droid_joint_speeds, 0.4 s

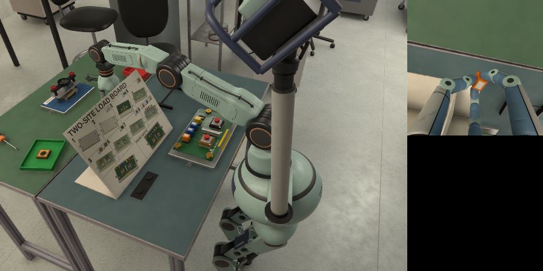R joints 18 61 31 3 81 100, 650 -209 89, -1 1 -100, -48 -88 0, 17, tips 0 -6 145, 18 10 146, -21 11 146. Torso joints 275. Base. Camera 11 847 987, 15 -71 -68, -98 -22 1

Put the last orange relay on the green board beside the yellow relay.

[0.33, -0.18, 0.36, 0.04, -0.17, -0.47, 0.98, 0.000, 0.000, 0.000, 0.000, 0.000, 0.000, 0.000, 0.000, 0.000, 0.000, 0.000, 0.000, 0.000]
